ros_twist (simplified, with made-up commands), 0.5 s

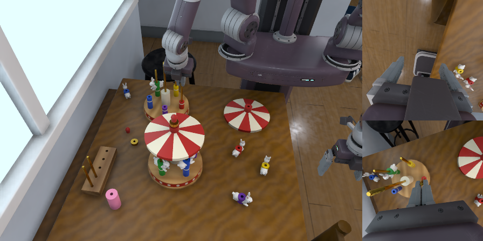R 181 -377 177, -34 3 -94, 8 100 0, 7. L 467 144 126, 0 0 -100, 0 -100 0, 94. Base. Camera 982 -248 829, -67 -11 -73, -16 99 0

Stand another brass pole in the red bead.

right_twist: {linear: {x: 0.001, y: 0.001, z: -0.026}, angular: {x: 0.00, y: 0.00, z: 0.00}}
right_gripper: {position: 0.000}
left_twist: {linear: {x: 0.000, y: 0.000, z: 0.000}, angular: {x: 0.00, y: 0.00, z: 0.00}}
left_gripper: {position: 0.094}
cmd_vel: {linear: {x: 0.000, y: 0.000}, angular: {z: 0.000}}
